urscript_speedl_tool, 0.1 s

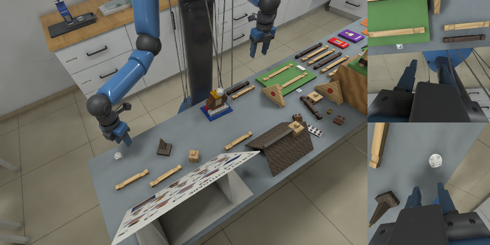R -320 672 421, 1 100 0, -92 0 39, 38. L 294 599 830, 0 100 0, -97 0 -26, 50. Base. Camera 750, -9 80 59, 99 11 0

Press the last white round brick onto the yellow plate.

speedl(in_tool([0.127, 0.071, 0.061, -0.02, 0.00, -0.15]), a=5) # right
rq_move(153) # right
speedl(in_tool([0.000, 0.000, 0.000, 0.00, 0.00, 0.00]), a=5) # left
rq_move(120) # left
set_base([0.000, 0.000, 0.00])
